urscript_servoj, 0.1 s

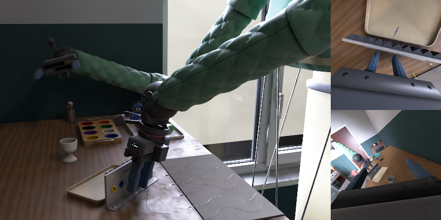R joints 22 23 2 88 101 -74 126, 859 -304 244, 38 92 -7, 89 -38 -23, 110. L joints 83 39 -116 100 -117 51 14, 781 157 36, 25 -8 -96, -85 -50 -17, 36. Torso joints 814. Camera 1097 893 431, -45 -85 -26, -88 47 1
servoj([0.3923, 0.4026, 0.0392, 1.5298, 1.7620, -1.2878, 2.2072]) # right
rq_move(0) # right
servoj([1.4454, 0.6756, -2.0269, 1.7430, -2.0407, 0.8955, 0.2373]) # left
rq_move(172) # left
set_torso([0.814])

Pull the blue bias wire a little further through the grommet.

servoj([1.4490, 0.6917, -2.0403, 1.7306, -1.9899, 0.8295, 0.0270]) # left
